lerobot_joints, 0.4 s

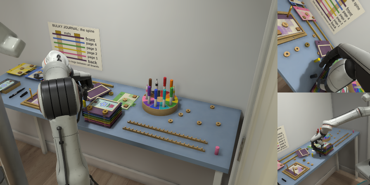R joints -66 0 107 -47 55 25, 356 474 89, 12 -14 -98, 76 64 0, 39, tips 21 36 177, 34 96 178, 9 96 178, -14 57 94, -30 55 85. Torso joints 287. Base. Camera -168 -559 811, 56 65 -52, 75 -66 0
{"j1.pos": -66.5, "j2.pos": 0.1, "j3.pos": 106.6, "j4.pos": -47.4, "j5.pos": 55.2, "j6.pos": 25.1, "grip.pos": 28, "thumb_x.pos": 21.0, "thumb_y.pos": 36.3, "thumb_z.pos": 176.9, "index_x.pos": 33.9, "index_y.pos": 96.3, "index_z.pos": 178.4, "middle_x.pos": 8.9, "middle_y.pos": 96.3, "middle_z.pos": 177.9, "ring_x.pos": -14.0, "ring_y.pos": 56.7, "ring_z.pos": 93.9, "little_x.pos": -30.0, "little_y.pos": 55.3, "little_z.pos": 84.8, "t1.pos": 287.0, "forward.pos": 0.0, "left.pos": 0.0, "turn_left.pos": 0.0}

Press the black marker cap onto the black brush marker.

{"j1.pos": -65.9, "j2.pos": 0.7, "j3.pos": 109.6, "j4.pos": -47.6, "j5.pos": 51.2, "j6.pos": 28.3, "grip.pos": 19, "thumb_x.pos": 21.1, "thumb_y.pos": 43.6, "thumb_z.pos": 176.9, "index_x.pos": 33.9, "index_y.pos": 88.2, "index_z.pos": 178.4, "middle_x.pos": 8.9, "middle_y.pos": 90.3, "middle_z.pos": 177.9, "ring_x.pos": -14.0, "ring_y.pos": 56.7, "ring_z.pos": 93.7, "little_x.pos": -29.6, "little_y.pos": 55.3, "little_z.pos": 84.9, "t1.pos": 286.9, "forward.pos": 0.0, "left.pos": 0.1, "turn_left.pos": 0.0}
